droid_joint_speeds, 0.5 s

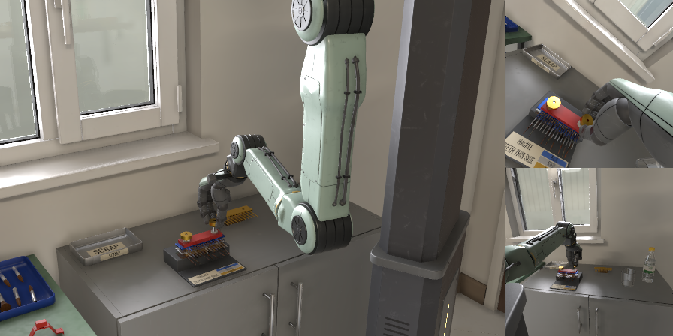R joints 37 -7 111 6 -67 -10, 461 -238 916, 0 0 -100, 89 -46 0, 21, tips 19 35 149, 30 75 149, 8 76 150, -13 51 68. Torso joints 795. Base. Camera -319 1050 1653, 43 -83 -36, -88 -47 2

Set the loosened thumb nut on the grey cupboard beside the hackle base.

[-0.02, 0.03, 0.03, -0.01, -0.06, 0.02, 0.95, 0.000, 0.000, 0.000, 0.000, 0.000, 0.000, 0.000, 0.000, 0.000, 0.000, 0.000, 0.000, 0.000, 0.000, 0.000, 0.000]
